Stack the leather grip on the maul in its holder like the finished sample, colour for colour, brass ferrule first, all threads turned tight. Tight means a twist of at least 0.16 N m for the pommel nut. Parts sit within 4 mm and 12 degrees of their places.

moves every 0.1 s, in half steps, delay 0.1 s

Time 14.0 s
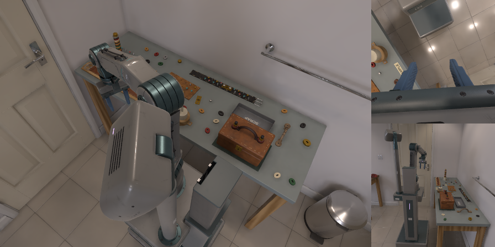C555 R440696408509598484416499446060e486614350

R595516563493504494500
R600516558493502494500
R605518549491500494500
R607518541491500494500
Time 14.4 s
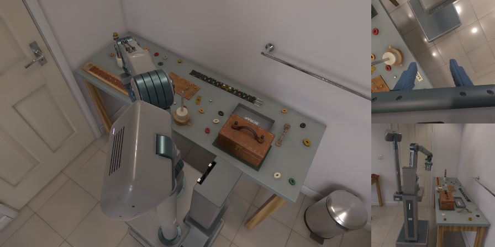C555 R460699421513597478414500449060e481615355

R608518536493498494500
R612518528493496494495e476508535
R615520521493494494500
R612522516493494494500
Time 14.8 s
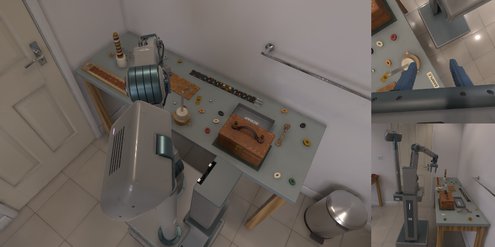C555 R483703429516595473415500448058e476617362

R614524508493492496500
R609524503495490497500
R571514498
hold
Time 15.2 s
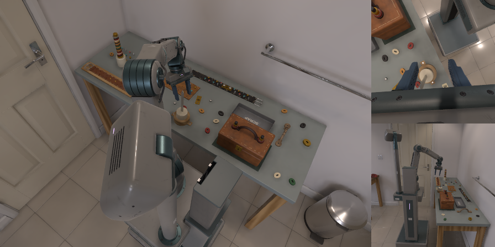C555 R506708431520593469418499443055e474619370

R500500500
hold
hold
hold
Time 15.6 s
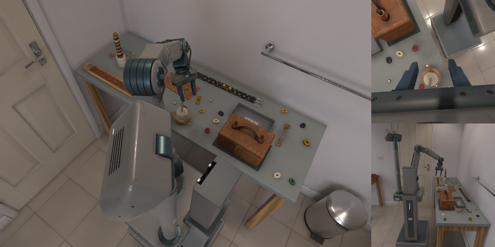C555 R509709431521593469418500442055e474619371

hold
R498500501
hold
hold
hold
